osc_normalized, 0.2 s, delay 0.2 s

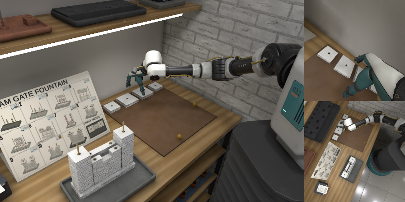R 412 -647 909, -2 0 -100, 59 -81 -2, 96, tips 15 -12 123, 24 105 125, 6 106 125, -10 41 65, -21 39 60. Base. Camera 549 431 1575, -17 -81 -56, -98 17 6

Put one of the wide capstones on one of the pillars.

[-0.123, -0.225, -0.078, -0.005, -0.022, -0.012, -1.00, 0.000, 0.000, 0.000, 0.000, 0.000, 0.000, 0.000, 0.000, 0.000, 0.000, 0.000, 0.000, 0.000, 0.000, 0.000, 0.000, 0.000, 0.000]
